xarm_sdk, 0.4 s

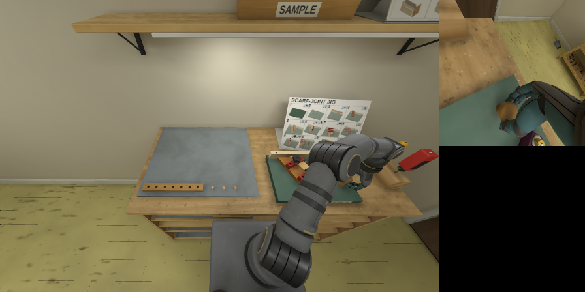R 346 -427 949, 47 13 -87, -83 -26 -49, 31, tips 8 18 104, 21 59 105, 5 63 105. Base. Head 0 49. Camera 18 156 1545, 66 0 -75, 0 -100 0
arm.set_servo_cartesian([345.5, -426.5, 949.0, -150.7, -0.6, -73.3])
arm.set_gripper_position(325)
arm.move_thumb(8.0, 17.6, 104.0)
arm.move_index(21.4, 59.1, 105.1)
arm.move_middle(5.3, 62.9, 104.9)
base.move(0.0, 0.0, 0.0)
head.move(0.0, 48.6)

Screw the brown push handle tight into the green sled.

arm.set_servo_cartesian([345.4, -426.1, 949.5, -150.7, -0.5, -70.5])
arm.set_gripper_position(168)
arm.move_thumb(22.6, 56.6, 86.6)
arm.move_index(17.7, 40.9, 99.1)
arm.move_middle(4.3, 40.8, 96.7)
base.move(-0.1, 0.1, 0.0)
